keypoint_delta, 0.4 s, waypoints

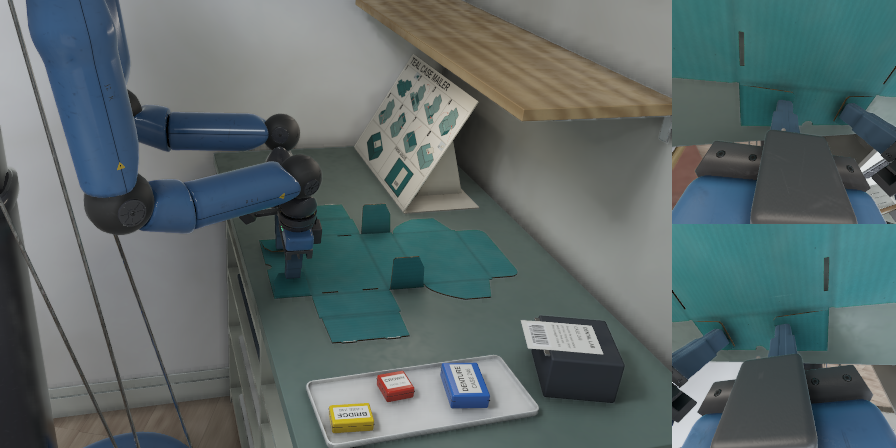R -48 710 1193, -5 97 22, 21 23 -95, 0. L -74 710 1305, 5 97 -22, 21 -23 -95, 0. Base. Camera 735, 2 45 89, 100 -5 0

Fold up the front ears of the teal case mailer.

R501491500500500495500500495 L501491501500500499498501508 B500500500
